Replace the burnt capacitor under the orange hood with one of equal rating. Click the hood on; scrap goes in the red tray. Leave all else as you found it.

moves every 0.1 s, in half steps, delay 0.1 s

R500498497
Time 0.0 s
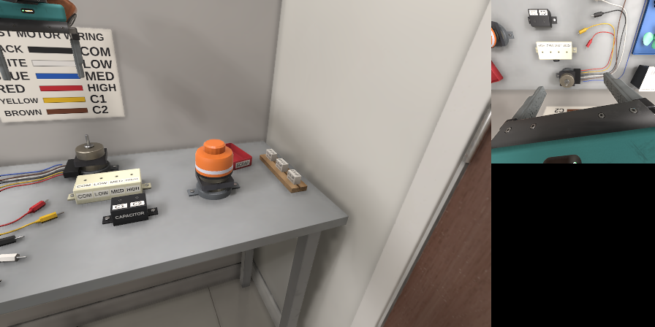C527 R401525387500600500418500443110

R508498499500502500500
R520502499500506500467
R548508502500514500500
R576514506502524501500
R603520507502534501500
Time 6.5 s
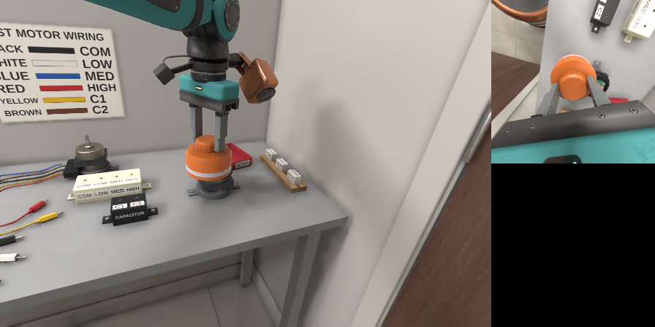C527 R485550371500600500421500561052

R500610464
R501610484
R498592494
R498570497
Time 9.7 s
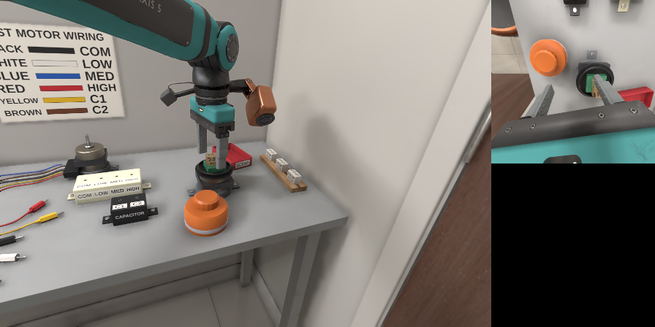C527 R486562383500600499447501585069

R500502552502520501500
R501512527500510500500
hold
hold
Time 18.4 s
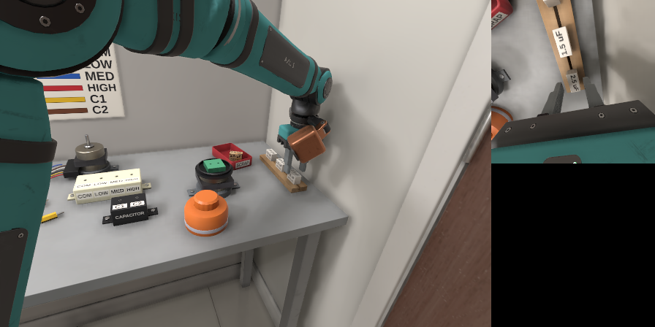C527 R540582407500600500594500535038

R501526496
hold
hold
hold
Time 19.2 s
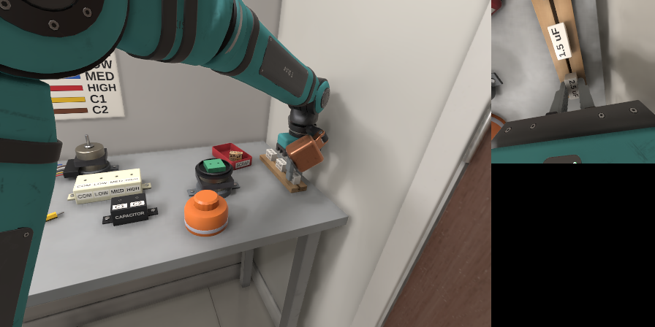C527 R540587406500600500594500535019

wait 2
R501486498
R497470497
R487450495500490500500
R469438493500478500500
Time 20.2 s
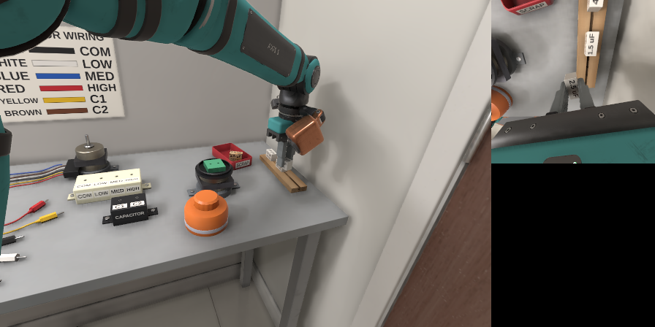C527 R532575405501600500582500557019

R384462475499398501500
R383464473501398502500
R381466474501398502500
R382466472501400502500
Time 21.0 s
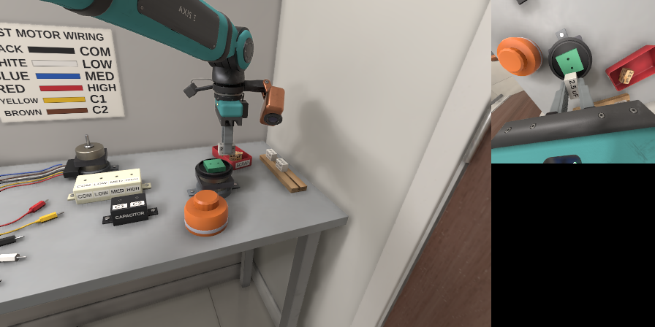C527 R491564397501600500473500596019

R469512491499486502500
R487518495
R497514497502498501500
R499506497
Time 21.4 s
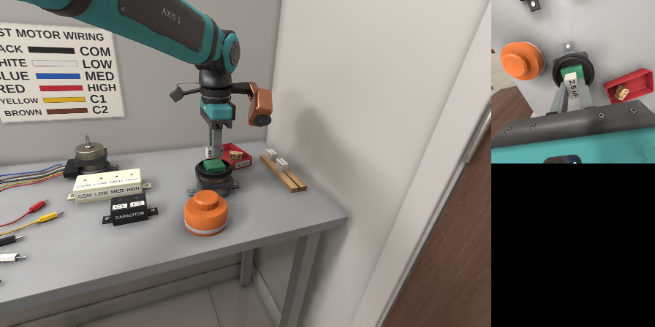C527 R486566396500600500464500593019

hold
hold
hold
R501504498
R500510500
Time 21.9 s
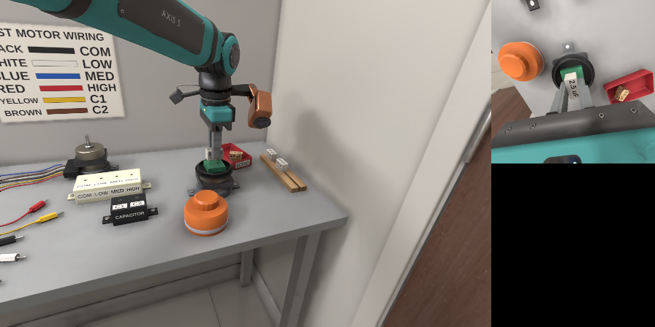C527 R486567395500600500463500593019

R500516500
R498518499
R499518497
R499522497500500500500
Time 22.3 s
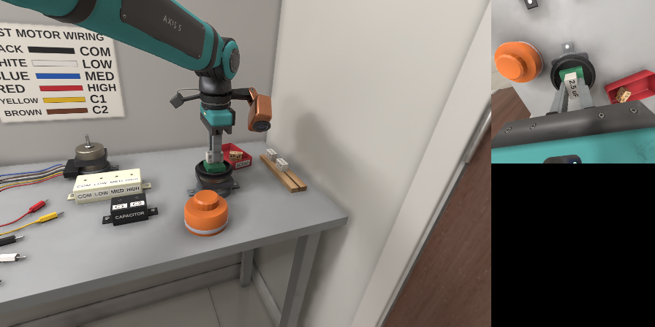C527 R486569396500600500463500593019

R499528497
R501532498
R501532498
R501536498
hold
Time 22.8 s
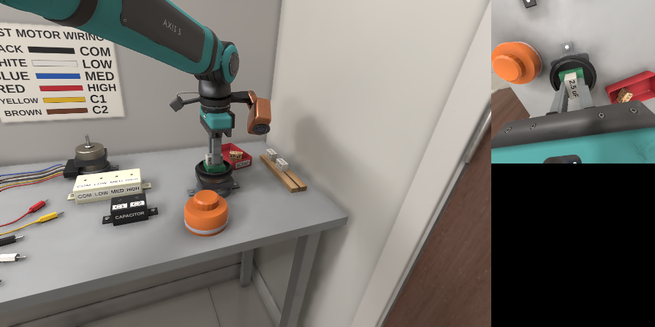C527 R486571396500600500463500593019

R501538498
hold
hold
R501522498
R501508498
R501500498
R501494498
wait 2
R501496498
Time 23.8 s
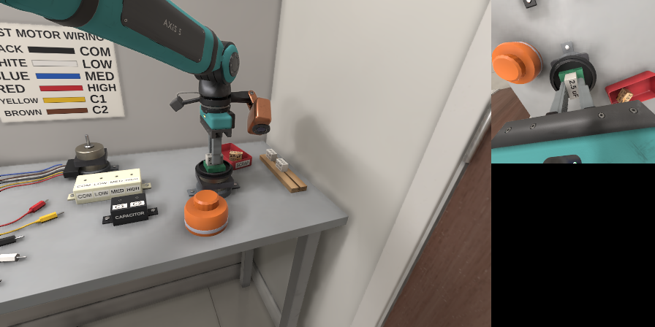C527 R486571396500600500463500593019

R501498498
hold
hold
R501498498500500500520
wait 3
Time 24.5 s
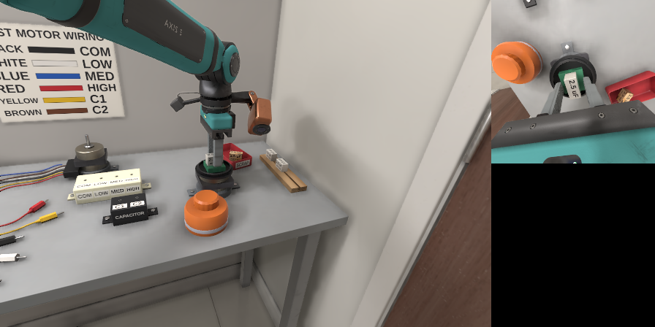C527 R486571396500600500463500593039

R499488497
R499474497
R499458493
R498444484
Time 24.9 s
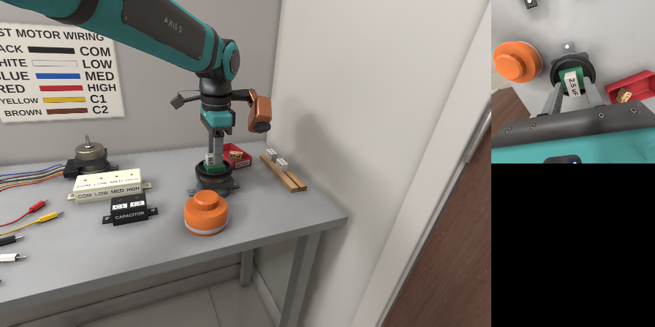C527 R486569396500600500463500593039

R497448458
R498466424
R496492393
R496514376
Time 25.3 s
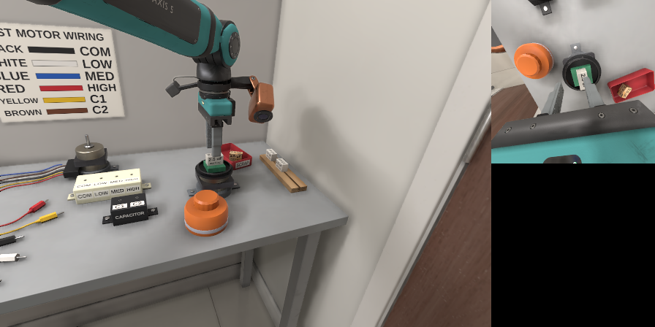C527 R486562388500600500463500593039

R495528377500500500539
R497536389
R497536415
R499532448
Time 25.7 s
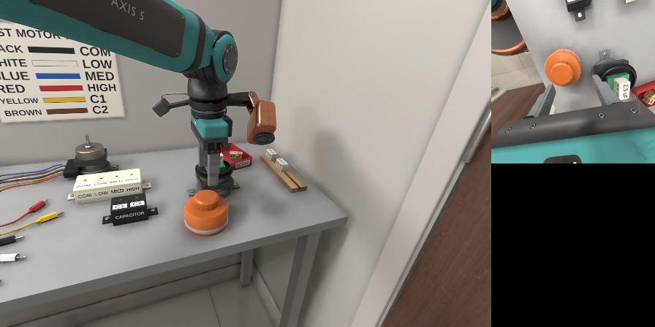C527 R485567368499600500463499593078

R499524476
hold
hold
hold
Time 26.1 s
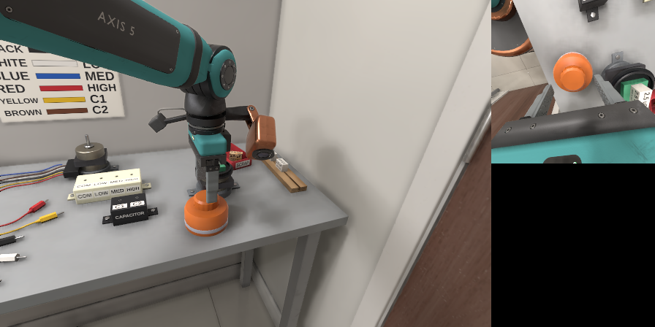C527 R485571363500600500463500593078

hold
R499506497
R500516496
R500530496
R500536496
R499534497
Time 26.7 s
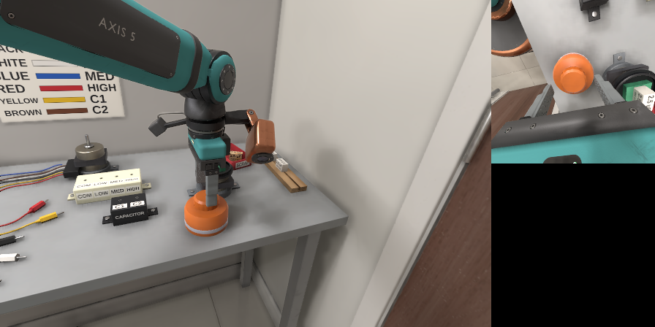C527 R485574363500600500463500593078

R499526497
R499514497
hold
hold
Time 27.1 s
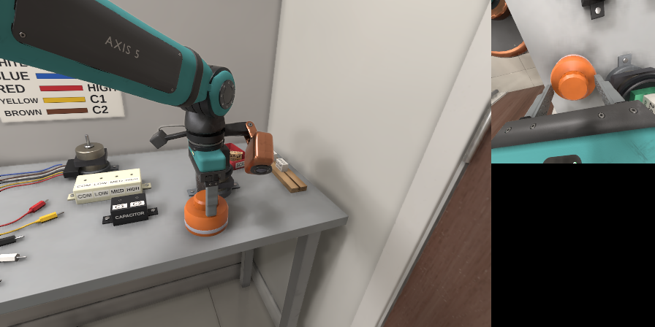C527 R485579363500600500463500593078

R501498498501500498460
R501498498501500498460
R501498498500500500460
R499496497500502500460
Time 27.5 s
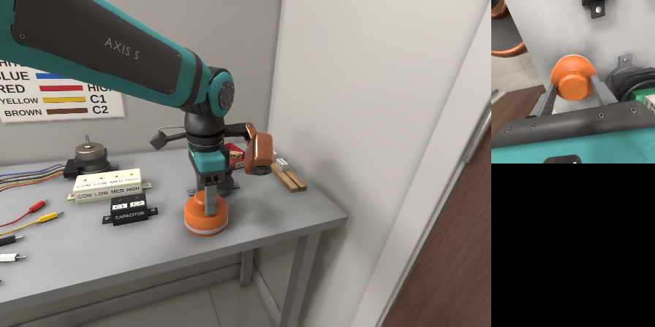C527 R485579363500600500463500593055

R499496497500502500490
R499496497500500500490
R501498498500500500490
R501498498
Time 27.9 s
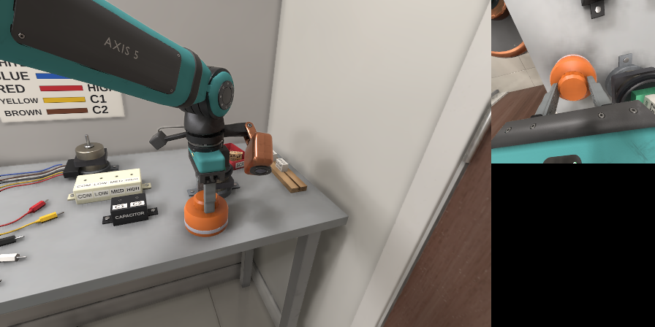C527 R485579363500600500464500593053

hold
hold
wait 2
R499484497
R499468497
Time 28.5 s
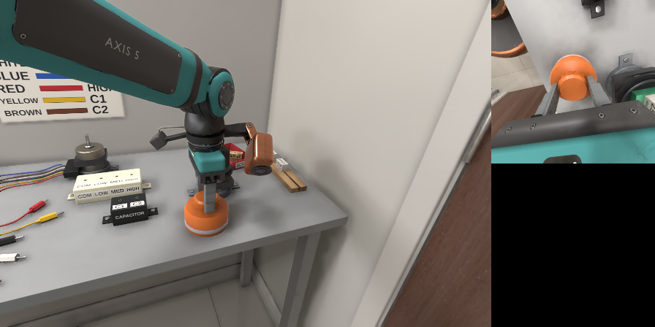C527 R485579363500600500464500593053

R500438500
R499412504
R500394517
R500388534
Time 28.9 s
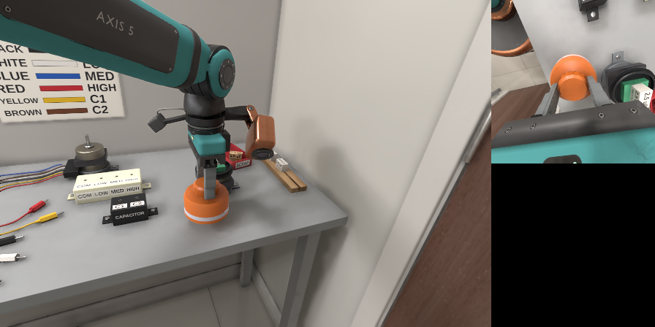C527 R485571363500600500464500593053

R502400561
R503416582
R502438601
R501458610
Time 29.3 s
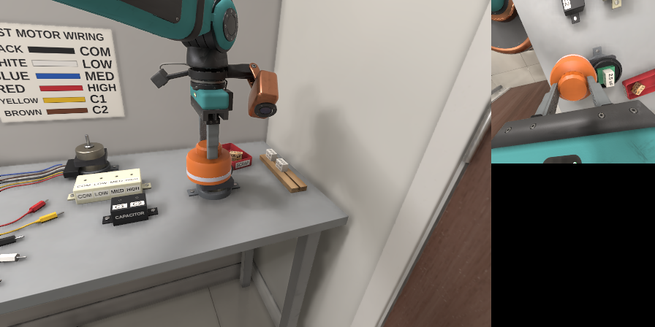C527 R485552374500600500464501593053

R502484606
R501508592
R501534563
R500550534
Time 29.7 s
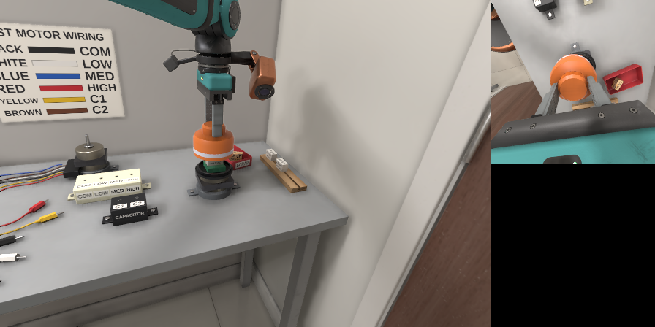C527 R485549391500600499464501593053

R500550511
R500538500
R499520497
hold
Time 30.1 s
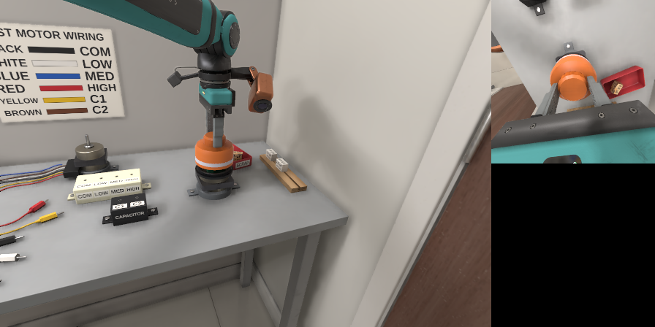C527 R485558395500600500464500593053

hold
hold
R501502498
R501508496
R501516496
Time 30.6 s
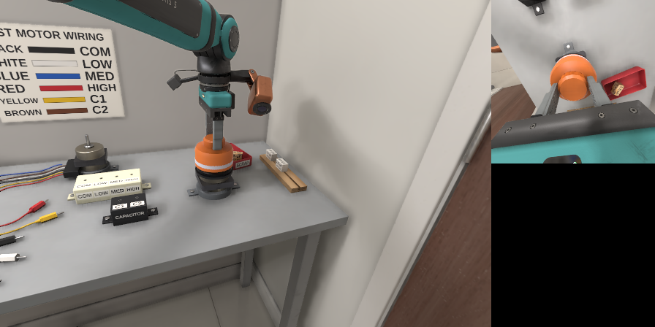C527 R485560395500600500464500593053

R501518498
R501518498
R499518497
R499520497
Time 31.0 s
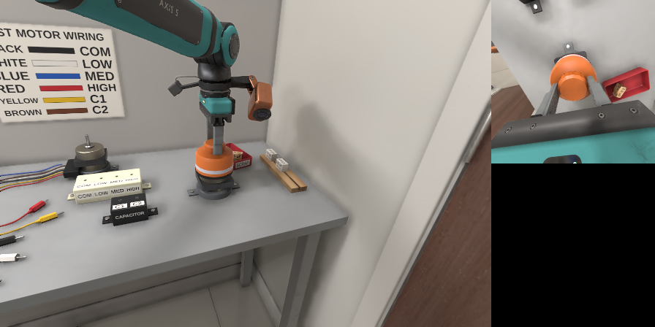C527 R485563395500600500464500593053

R499526497
R501532498
R501538498
R501540498
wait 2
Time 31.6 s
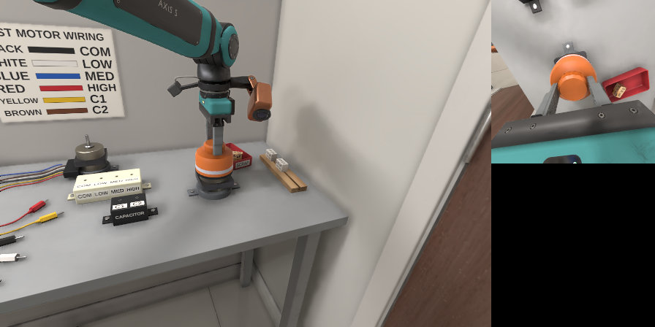C527 R485563395501600500464500593053

R501524498
R501508498
R500500496
R500494496
R500492496
hold
R500494496
R500496496
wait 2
R499498497499500502525
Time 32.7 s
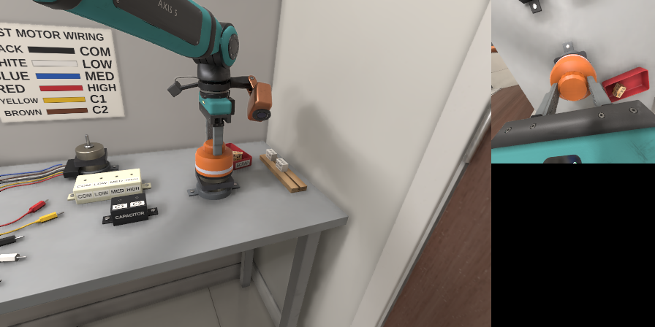C527 R485563395501600500464500593053

hold
R501498498
hold
R501488498
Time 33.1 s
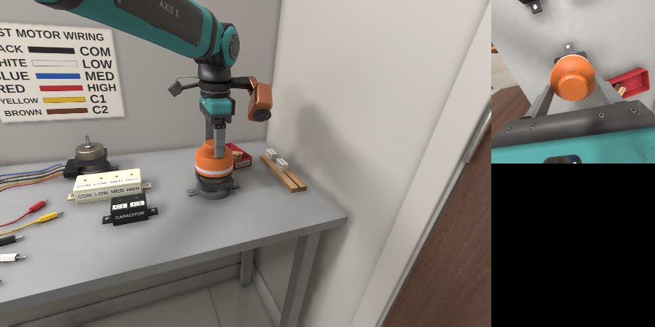C527 R485563395500600500464500593078

R499472497
R499444497
R500418496
R499410497
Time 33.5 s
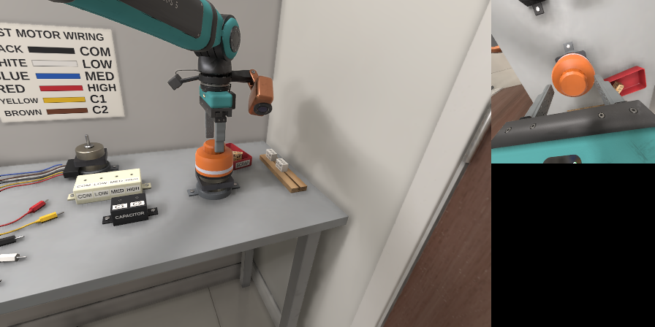C527 R485558396500600500464500593078

R499424497
R499452497
R499476497
hold
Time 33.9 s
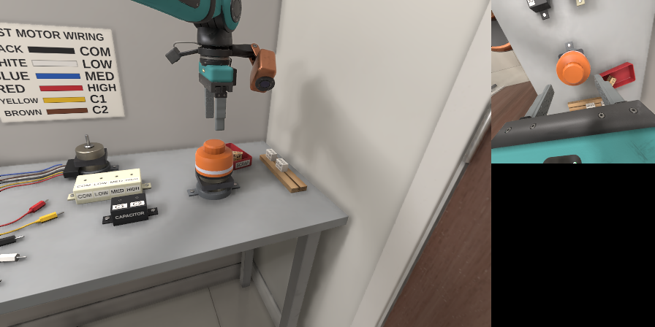C527 R485546395500600500464500593078

hold
hold
hold
hold
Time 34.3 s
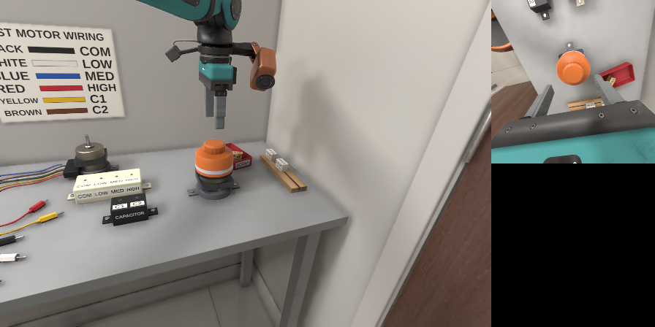C527 R485545395500600500464500593078

hold
hold
hold
hold
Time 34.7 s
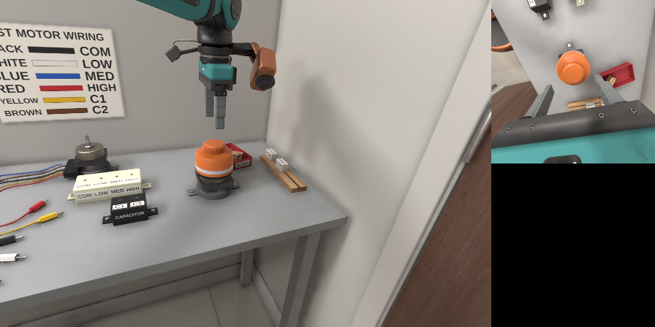C527 R485545395500600500464500593078

done
